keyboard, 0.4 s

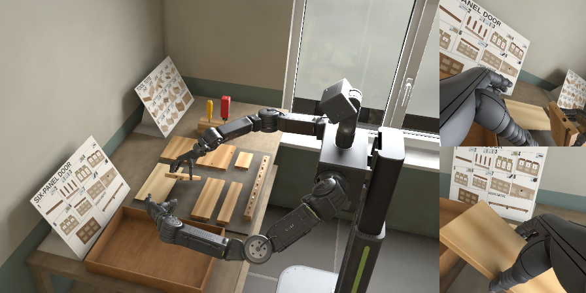R -141 1172 1417, -17 80 -58, -96 0 27, 75, tips 13 -2 105, 17 85 105, 3 85 106, -11 84 102, -24 80 90. L -198 1120 1218, 24 25 94, 97 -2 -24, 81, tips 13 10 103, 18 -89 104, 3 -90 105, -11 -90 102, -24 -88 86. Base. Camera 2134, 1 58 81, 100 -2 0

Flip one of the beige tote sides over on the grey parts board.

R> d2 r28 w9 k15 j4 x15 thumb -2 -1 0 index 1 1 0 ring 0 -1 0 L> d1 f2 w6 i10 e1 l2
